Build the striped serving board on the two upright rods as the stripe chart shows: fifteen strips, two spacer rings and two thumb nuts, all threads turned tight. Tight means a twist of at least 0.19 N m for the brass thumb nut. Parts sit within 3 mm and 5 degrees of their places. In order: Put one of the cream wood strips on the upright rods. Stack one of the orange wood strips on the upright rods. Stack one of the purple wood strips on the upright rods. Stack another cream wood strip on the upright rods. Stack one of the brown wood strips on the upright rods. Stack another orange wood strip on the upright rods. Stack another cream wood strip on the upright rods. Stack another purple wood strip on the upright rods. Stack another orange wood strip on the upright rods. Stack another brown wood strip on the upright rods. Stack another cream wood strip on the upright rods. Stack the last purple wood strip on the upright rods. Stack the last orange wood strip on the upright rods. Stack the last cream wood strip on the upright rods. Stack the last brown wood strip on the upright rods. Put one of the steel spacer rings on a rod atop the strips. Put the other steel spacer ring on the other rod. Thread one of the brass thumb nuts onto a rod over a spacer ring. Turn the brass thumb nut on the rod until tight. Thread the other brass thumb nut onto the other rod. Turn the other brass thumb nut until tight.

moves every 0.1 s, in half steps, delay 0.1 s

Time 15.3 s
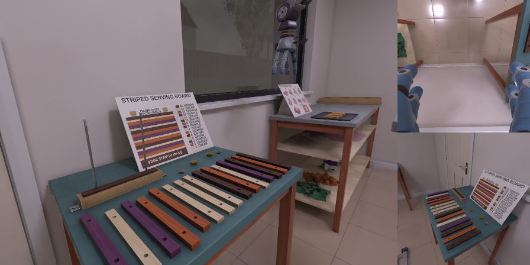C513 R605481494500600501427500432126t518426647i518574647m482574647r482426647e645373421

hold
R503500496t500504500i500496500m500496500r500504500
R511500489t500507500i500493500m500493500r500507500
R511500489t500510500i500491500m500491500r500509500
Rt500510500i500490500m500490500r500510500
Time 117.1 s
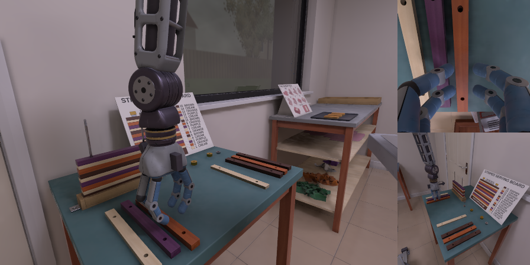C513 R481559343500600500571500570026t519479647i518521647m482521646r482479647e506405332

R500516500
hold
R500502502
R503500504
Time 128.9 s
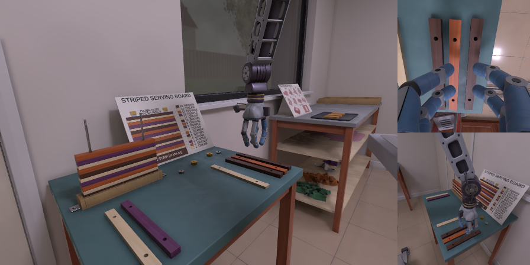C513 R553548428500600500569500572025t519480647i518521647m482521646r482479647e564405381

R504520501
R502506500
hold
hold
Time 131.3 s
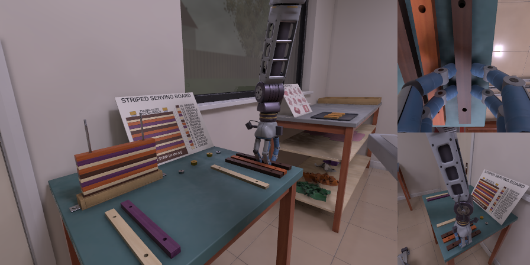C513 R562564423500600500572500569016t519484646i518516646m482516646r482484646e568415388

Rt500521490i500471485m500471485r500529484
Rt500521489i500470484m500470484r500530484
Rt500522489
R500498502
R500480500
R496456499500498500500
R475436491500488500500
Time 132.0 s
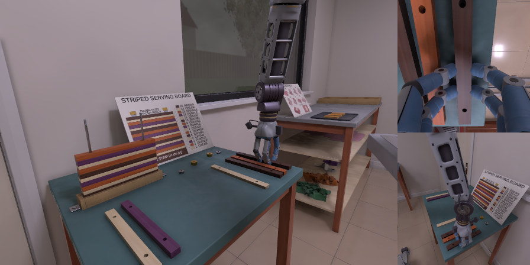C513 R562563423500600500572500569016t519485646i518516646m482516646r482484646e568413387

R451428482500478500500
R430430473500468500500
R419438466500462500500
R411444465500460500500
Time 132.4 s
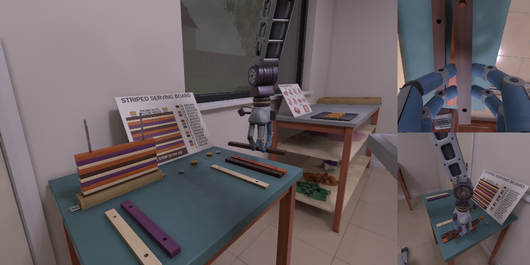C513 R553549420500600500561500579016t519485646i518516646m482516646r482484646e563402378

R411444465498458500500
R411444465498458500500
R411444465500458500500
R411444465500460500500
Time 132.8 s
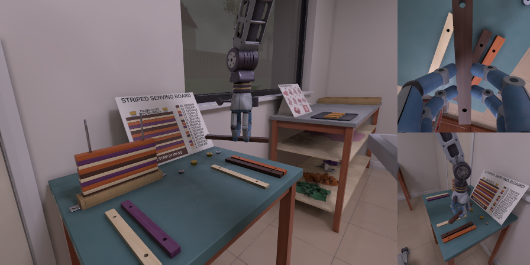C513 R534537412500600500534500594016t519485646i518516646m482516646r482484646e553394367

R411444465498460500500
R411442465498458502500
R410444463498458502500
R411444465500460500500
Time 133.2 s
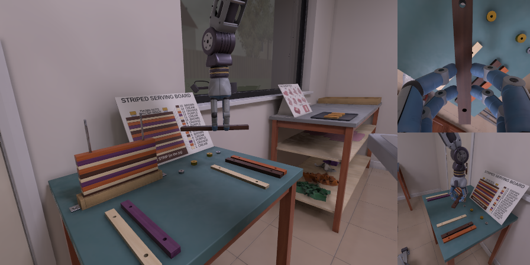C513 R515525405500600500504500600016t519485646i518516646m482516646r482484646e546388355

R411444465500460500500
R411442465498458500500
R411444465498458500500
R407450468498460502500
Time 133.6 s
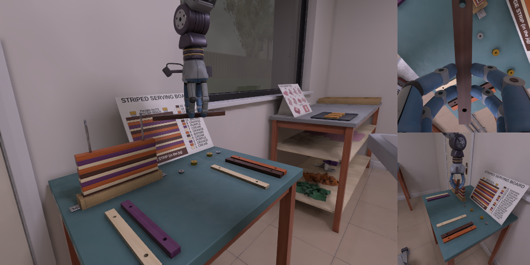C513 R496512397501600500474500597016t519485646i518516646m482516646r482484646e540384346

R403454468500462502500
R400464473500466500500
R396472475498468500500
R393488484498472500500
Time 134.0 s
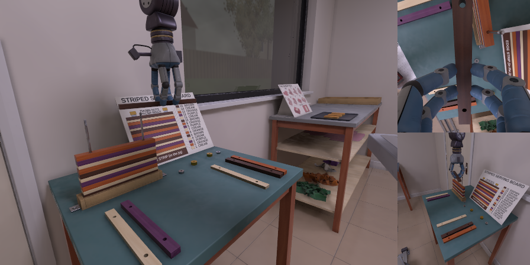C513 R475502390500600501448500585016t519485646i518516646m482516646r482484646e533385340

R392498488500478502500
R402510491500482502500
R418518493500486502500
R449526497500492500500
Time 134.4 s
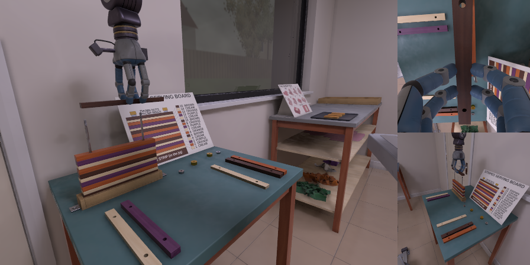C513 R451502387500600500433500574016t519485646i518516646m482516646r482484646e518397340

R480528499
R498518500
hold
R500502502500500502500
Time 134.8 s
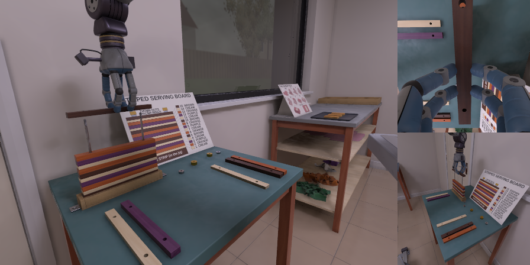C513 R446506387501600500431500573016t519485646i518516646m482516646r482484646e516400341

hold
R500500500
hold
R500502500
R500504500
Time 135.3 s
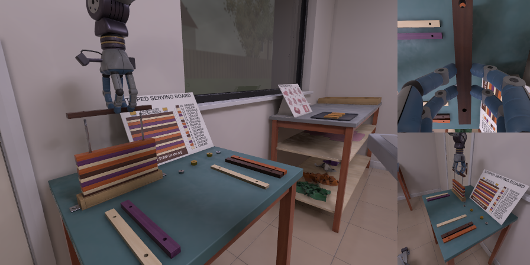C513 R446506387500600500431500572016t519485646i518516646m482516646r482484646e516400341

R500508500
R500510500
R500512500498500500500
R500510502496500499500
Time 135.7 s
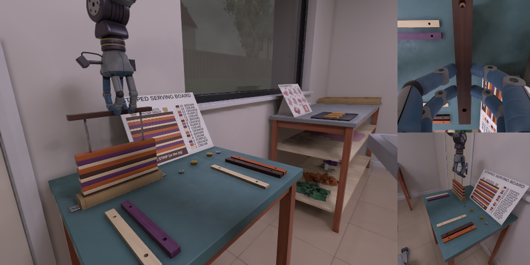C513 R446508387500600500431500572016t519485646i518516646m482516646r482484646e515400342

R501510504494500499500
R500512502494500501500
R500512500496500501500
R500512500
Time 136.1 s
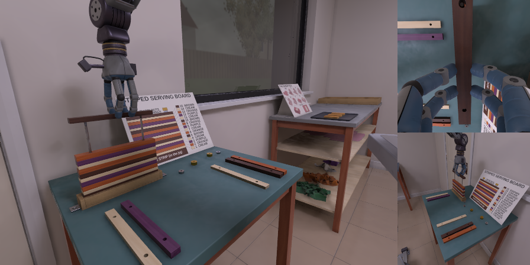C513 R446510387500600496431503572016t519485646i518516646m482516646r482484646e515402343

R500512500
R500510500
R500510500
hold
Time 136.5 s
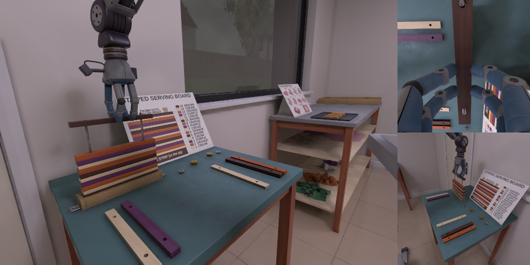C513 R446513387500600496431503572016t519485646i518516646m482516646r482484646e514404344

hold
hold
R500518498504500499500
R499536496508500501500
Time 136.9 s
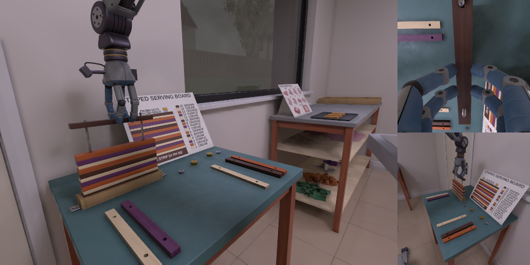C513 R446514387500600496431503572016t519485646i518516646m482516646r482484646e514404344

R499552496
R502554500
R500552500502500500500
R502540500
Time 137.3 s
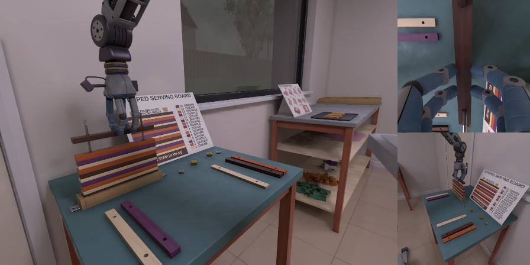C513 R446523387500600499431501573016t519485646i518516646m482516646r482484646e511407345

R500526500
R500516500
hold
R500502500
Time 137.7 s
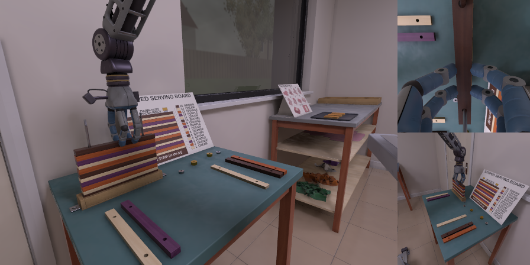C513 R446530387500600500431500572015t519485646i518516646m482516646r482484646e509410346

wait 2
Rt500511495i500483493m500483493r500516493
Rt500501500i500499500m500499500r500501500
Rt500499500i500501500m500501500r500499500
hold
R500504500t500500499
Rt500499500i500501500m500501500r500499500
Rt500498500
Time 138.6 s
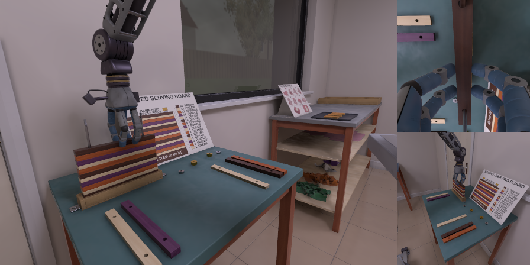C513 R446530387500600500431500572020t519482646i518518646m482518646r482482646e509410346

Ri500501500m500501500
R500488500
R502464498
R516452482r500499500
R542456454t500499500i500501500m500501500r500498500
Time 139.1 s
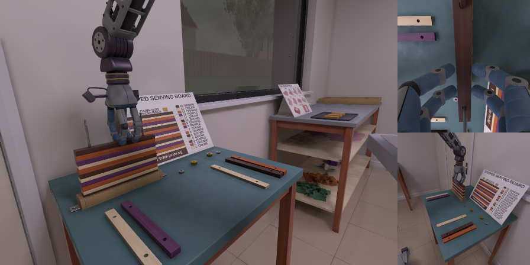C513 R446527387500600500431500573023t519480646i518520646m482519646r482481646e510409345

R569474443500508500500
R589494452500520500500m500501500
R596516481498536498500
R599530513498554498500
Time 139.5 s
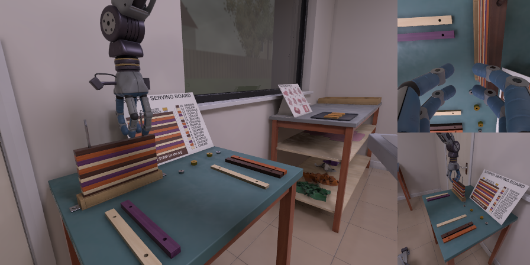C513 R462522376500600500439499579025t519480646i518520646m482520646r482479646e521394339

R597538534500564498500
R598540540500566500500
R596540540500566500500
R596540540500566498500
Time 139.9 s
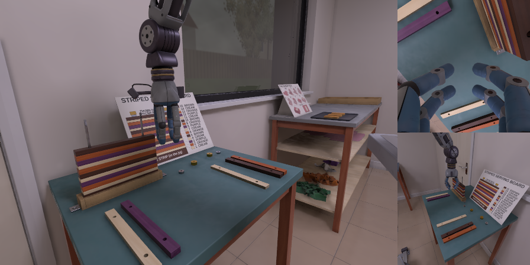C513 R480529382500600500475500597025t519480646i518520646m482520646r482479646e526393344

R596540540502566498500
R598540540502566498500
R598540540502566500500
R596540540500566500500
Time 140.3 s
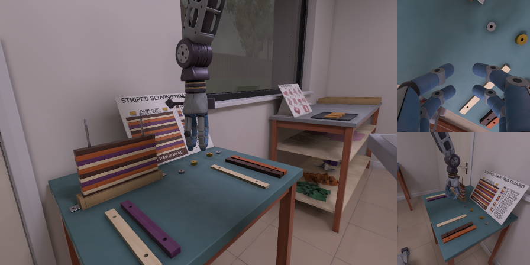C513 R501537390500600500524500597025t519480646i518520646m482520646r482479646e533394354

R594542538500564500500
R590542537502560498500
R570544527502546498500
R538544515500526500500
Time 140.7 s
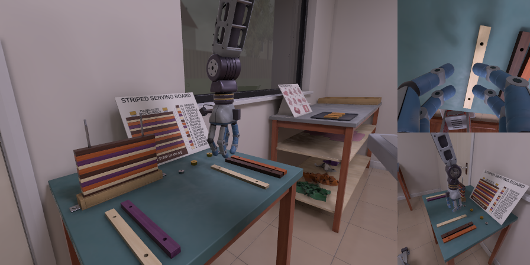C513 R521546399500600500565500576025t519480646i518520646m482520646r482479646e542398365

R515534506500510500500
hold
hold
R500500500
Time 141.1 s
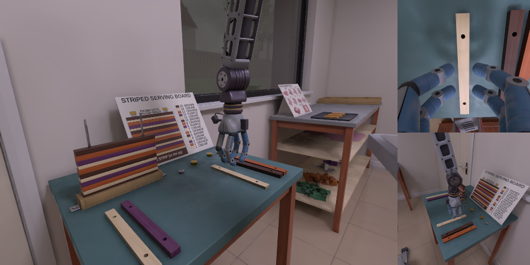C513 R526553401500600500574500567025t519480646i518520646m482520646r482479646e543403370

hold
R505508493
R514518484
R523530475
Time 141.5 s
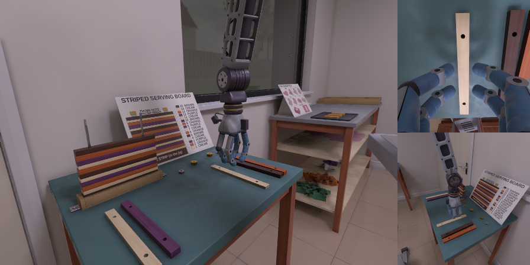C513 R527554400500600500574500567025t519480646i518520646m482520646r482479646e543403371

R526538468
R523536473
R514528484
R505520495
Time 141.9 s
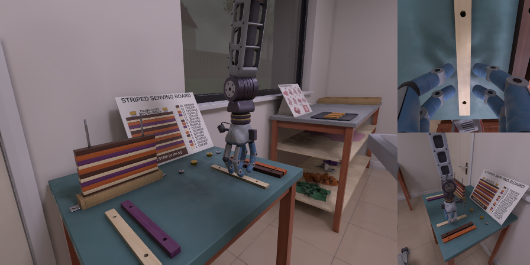C513 R532561395500600500574500567025t519480646i518520646m482520646r482479646e543407374

R502518498
R500512500
hold
Ri500501501
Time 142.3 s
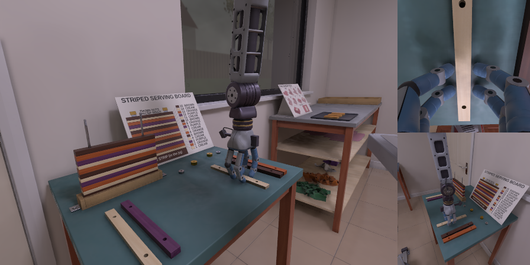C513 R532564394500600500574500567025t519480646i518520646m482520646r482479646e542410376

hold
Rm500501501
Rt500502500i500498500m500498500r500502500
Rt500504500i500496500m500496500r500504500
Rm500495500
Rt500504500i500496500r500504500
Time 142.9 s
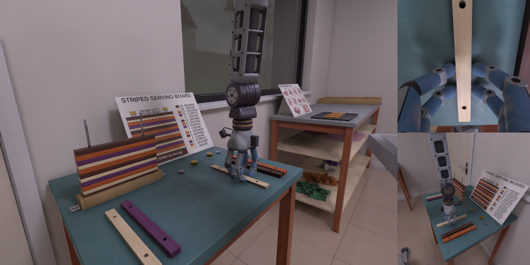C513 R532564394500600500574500567021t519482646i518519646m482518646r482481646e542410376

Rt500505498i500491497m500491497r500509497
Rt500512495i500481492m500482492r500518492
Rt500517492i500474487m500474487r500525488
Ri500475488
Ri500476489m500476489
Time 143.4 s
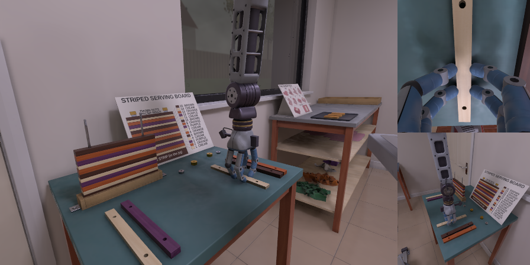C513 R532564394500600500574500567016t519484646i518516645m482516645r482484646e542410376

hold
hold
R500478500
R496452499500498500500
R475428495500484500500
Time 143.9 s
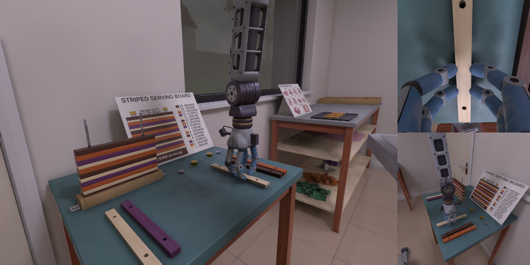C513 R532561394500600500574500567016t519484646i518516645m482516645r482484646e542409375

R451418492500468500500
R430416489500456500500
R418422487500448500500
R411424485500444500500
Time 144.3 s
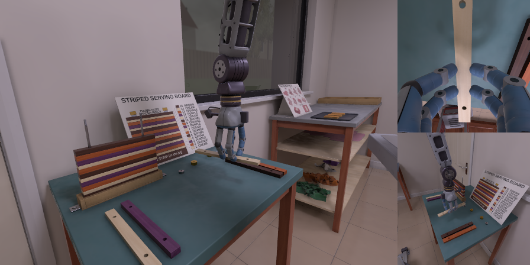C513 R518543392500600501550500587016t519484646i518516645m482516645r482484646e540394359

R411424485498444500500
R413424485498444500500
R413426485498444500500
R411424485500442500500
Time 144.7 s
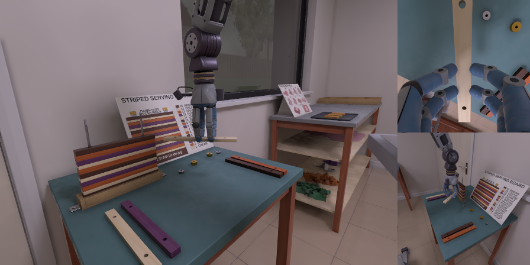C513 R500526388500600500510500599016t519484646i518516645m482516645r482484646e537387348

R411426485500444500500
R411424485498444500500
R411426485498444500500
R406434488498446502500
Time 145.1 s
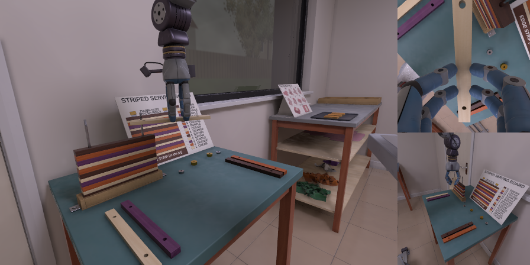C513 R483512386501600500474500596016t519484646i518516645m482516645r482484646e535385341

R400442493500448502500
R393460502500454500500
R392478506500462500500
R397500513498472500500
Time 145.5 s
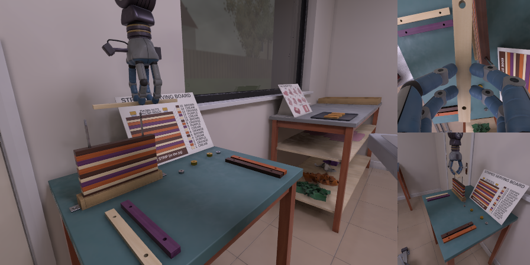C513 R462501385501600500441500581016t519484646i518516645m482516645r482484646e528387338

R413514513498478502500
R447528511500488502500
R478532503
R494522501
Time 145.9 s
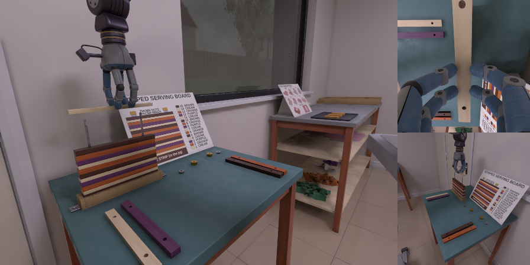C513 R446505387500600500431500572016t519484646i518516645m482516645r482484646e516399341

hold
hold
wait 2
R502502500
R502504500
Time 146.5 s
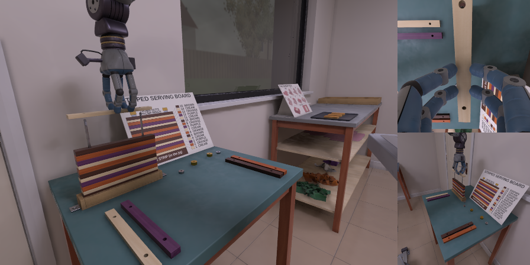C513 R446507387500600500431500572016t519484646i518516645m482516645r482484646e516400341

R500506500
R500510500
R500512500
R502512500496500503500
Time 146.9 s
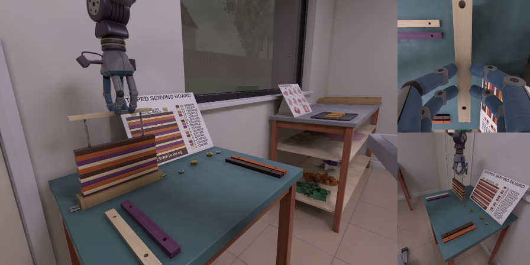C513 R446508387500600500431500572016t519484646i518516645m482516645r482484646e515400342

R502510502495500505500
R503510504497500504500
R500512500
R500512500
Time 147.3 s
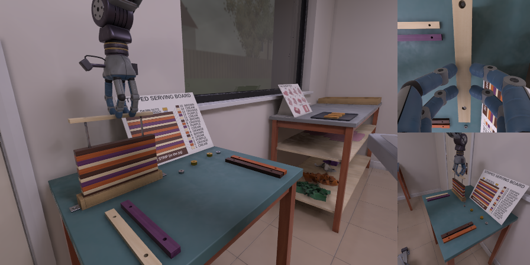C513 R446511387497600498431500573016t519484646i518516645m482516645r482484646e516401343

R500512500
R502512500
R502512500
R500510500
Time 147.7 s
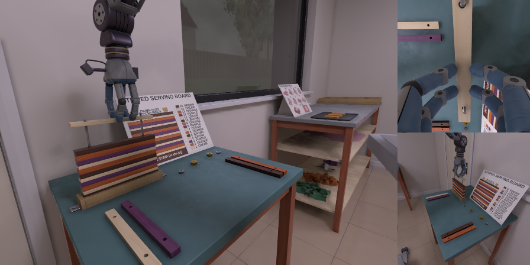C513 R447513387497600498431500572016t519484646i518516645m482516645r482484646e515402343

hold
hold
hold
R500520500502500498500
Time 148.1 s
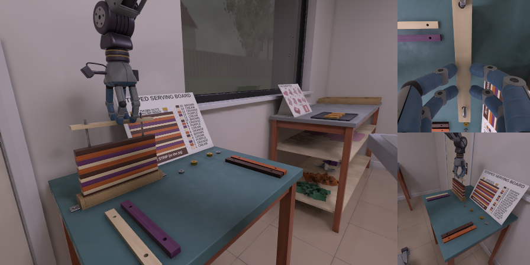C513 R446514387498600498431500572016t519484646i518516645m482516645r482484646e515402344

R498542498505500495500
R498554498
R500548498502500498500
R500536500
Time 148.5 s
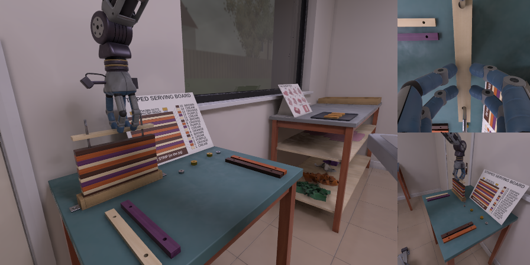C513 R446523387500600500431500572016t519484646i518516645m482516645r482484646e511407345

R500522500
R500510500
hold
R500502500
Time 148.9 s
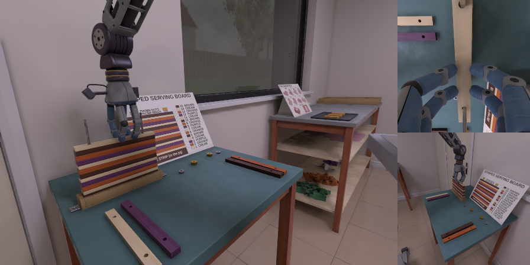C513 R446527387500600500431500572016t519484646i518516645m482516645r482484646e510409345

hold
Rt500513494i500482493m500482493r500519492
Rt500504498i500494498m500494498r500507498
Rt500499500i500500501m500500501r500500501
Ri500501500m500501500r500499500
Rt500499500
Ri500500499m500500499r500499499
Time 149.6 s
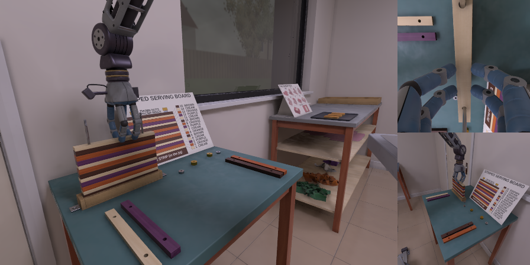C513 R446527387500600500431500572020t519482646i518518646m482518646r482482646e510409345

R500498500t500499500
R500480500
R503460496i500500499m500500499
R525452475i500501500m500501500
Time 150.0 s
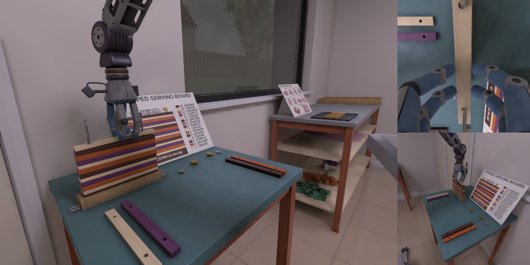C513 R446524387500600500431500572021t519481646i518518645m482518646r482481646e510408345

R544462450500506500500
R546488437500524500500t500499500m500502501r500499501
R538518439500542500500t500498501i500502501m500502501r500498501
R529536446500554498500
